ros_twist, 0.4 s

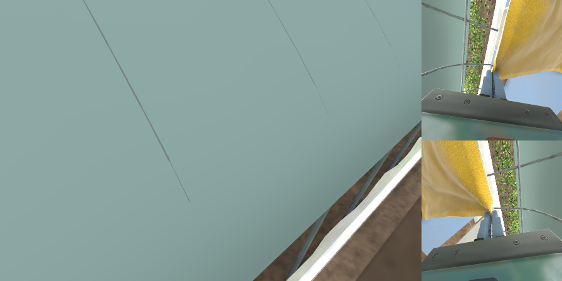R 467 -50 413, 88 1 -48, 48 1 88, 4. L 465 212 417, 88 2 -48, -47 -1 -88, 3. Base. Camera 1508 -115 1065, -58 48 -66, 62 78 2

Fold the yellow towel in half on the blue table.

right_twist: {linear: {x: 0.069, y: 0.001, z: -0.050}, angular: {x: 0.00, y: 0.04, z: 0.00}}
right_gripper: {position: 0.000}
left_twist: {linear: {x: 0.069, y: 0.001, z: -0.050}, angular: {x: 0.00, y: 0.05, z: 0.00}}
left_gripper: {position: 0.000}
cmd_vel: {linear: {x: 0.000, y: 0.000}, angular: {z: 0.000}}
